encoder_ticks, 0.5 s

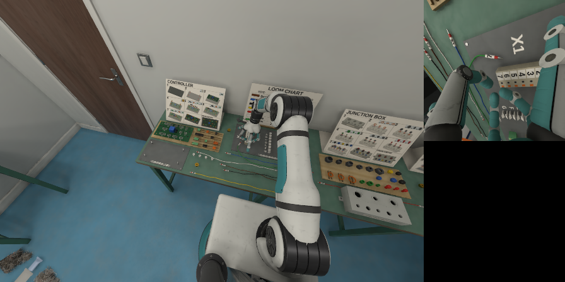R joints -10 63 73 5 60 77, 622 116 911, -29 3 -96, 31 -94 -12, 18, tips 0 -17 133, 113 -37 129, 10 14 132, -10 14 133, -113 -36 129. Torso joints 827. Base. Camera 12 206 1760, 53 14 -83, 25 -97 0
1939,2768,2878,2108,2731,2925,18,0,-17,133,113,-37,129,10,14,132,-10,14,133,-113,-36,129,827,0,0,2048

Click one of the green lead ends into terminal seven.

1908,2716,3011,2132,2542,3140,18,0,-17,133,113,-37,129,10,13,133,-10,14,132,-113,-36,129,827,0,0,2048
